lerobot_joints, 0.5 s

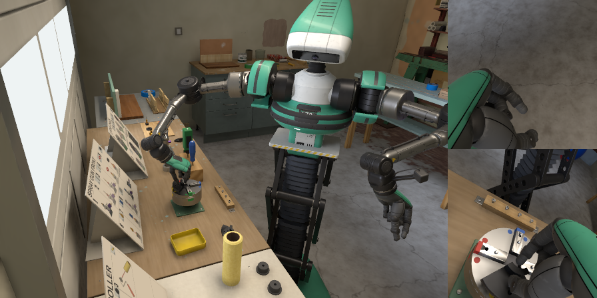R joints 47 80 -67 85 -65 92 57, 304 -437 135, -6 -3 -100, -56 83 0, 7, tips 16 31 124, 16 62 126, 7 44 66, -10 41 59, -22 41 53. L joints 96 53 -105 101 76 -105 -159, 461 326 243, 44 17 -88, 77 -57 28, 13, tips 15 -27 124, 15 -66 125, 7 -44 74, -10 -40 66, -22 -39 60. Torso joints 415. Base. Camera 1266 99 832, -84 -31 -45, -36 93 3
{"right_j1.pos": 47.2, "right_j2.pos": 79.7, "right_j3.pos": -67.2, "right_j4.pos": 84.8, "right_j5.pos": -65.4, "right_j6.pos": 92.5, "right_j7.pos": 57.0, "right_grip.pos": 7, "right_thumb_x.pos": 16.0, "right_thumb_y.pos": 31.4, "right_thumb_z.pos": 123.9, "right_index_x.pos": 16.1, "right_index_y.pos": 62.2, "right_index_z.pos": 125.6, "right_middle_x.pos": 6.6, "right_middle_y.pos": 43.9, "right_middle_z.pos": 65.9, "right_ring_x.pos": -9.7, "right_ring_y.pos": 40.9, "right_ring_z.pos": 58.8, "right_little_x.pos": -21.9, "right_little_y.pos": 40.6, "right_little_z.pos": 53.4, "left_j1.pos": 95.5, "left_j2.pos": 53.5, "left_j3.pos": -104.8, "left_j4.pos": 101.4, "left_j5.pos": 76.3, "left_j6.pos": -104.7, "left_j7.pos": -158.7, "left_grip.pos": 13, "left_thumb_x.pos": 15.3, "left_thumb_y.pos": -27.0, "left_thumb_z.pos": 124.5, "left_index_x.pos": 15.5, "left_index_y.pos": -66.2, "left_index_z.pos": 125.0, "left_middle_x.pos": 6.5, "left_middle_y.pos": -43.8, "left_middle_z.pos": 74.1, "left_ring_x.pos": -9.8, "left_ring_y.pos": -40.3, "left_ring_z.pos": 65.8, "left_little_x.pos": -21.7, "left_little_y.pos": -39.1, "left_little_z.pos": 59.6, "t1.pos": 414.9, "forward.pos": 0.0, "left.pos": 0.0, "turn_left.pos": 0.0}

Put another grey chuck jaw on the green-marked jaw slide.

{"right_j1.pos": 56.6, "right_j2.pos": 73.8, "right_j3.pos": -71.2, "right_j4.pos": 89.7, "right_j5.pos": -66.5, "right_j6.pos": 95.9, "right_j7.pos": 72.1, "right_grip.pos": 12, "right_thumb_x.pos": 15.1, "right_thumb_y.pos": 28.8, "right_thumb_z.pos": 124.9, "right_index_x.pos": 15.3, "right_index_y.pos": 65.0, "right_index_z.pos": 125.6, "right_middle_x.pos": 6.6, "right_middle_y.pos": 43.3, "right_middle_z.pos": 71.6, "right_ring_x.pos": -9.7, "right_ring_y.pos": 40.2, "right_ring_z.pos": 64.2, "right_little_x.pos": -21.9, "right_little_y.pos": 40.1, "right_little_z.pos": 57.4, "left_j1.pos": 95.7, "left_j2.pos": 53.4, "left_j3.pos": -104.7, "left_j4.pos": 101.3, "left_j5.pos": 76.4, "left_j6.pos": -104.8, "left_j7.pos": -158.8, "left_grip.pos": 13, "left_thumb_x.pos": 15.5, "left_thumb_y.pos": -27.2, "left_thumb_z.pos": 124.5, "left_index_x.pos": 15.4, "left_index_y.pos": -66.3, "left_index_z.pos": 125.0, "left_middle_x.pos": 6.4, "left_middle_y.pos": -43.1, "left_middle_z.pos": 73.3, "left_ring_x.pos": -9.8, "left_ring_y.pos": -40.5, "left_ring_z.pos": 65.4, "left_little_x.pos": -21.6, "left_little_y.pos": -39.1, "left_little_z.pos": 59.6, "t1.pos": 413.5, "forward.pos": 0.1, "left.pos": 0.1, "turn_left.pos": 0.0}
